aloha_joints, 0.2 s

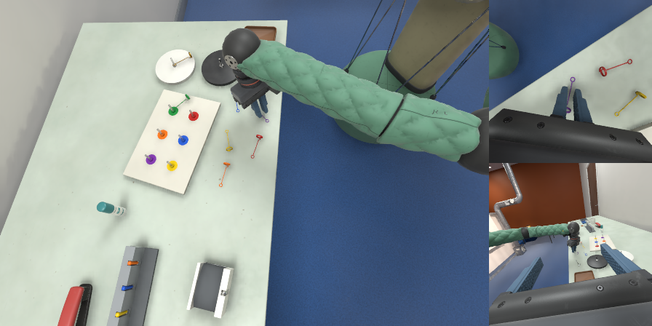R joints 5 30 31 142 -85 72 -19, 526 -329 301, 60 80 -7, 80 -60 1, 110. L joints 77 28 -84 92 -106 103 161, 808 79 27, -4 23 -97, 99 15 0, 12. Torso joints 595. Camera 978 432 692, -7 -34 -94, -86 50 -12
[1.349, 0.488, -1.465, 1.610, -1.844, 1.803, 2.818, 0.11, 0.080, 0.529, 0.540, 2.483, -1.483, 1.252, -0.326, 1.00, 0.595]

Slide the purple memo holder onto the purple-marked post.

[1.345, 0.488, -1.467, 1.608, -1.848, 1.798, 2.818, 0.11, 0.080, 0.529, 0.540, 2.483, -1.483, 1.252, -0.326, 1.00, 0.595]
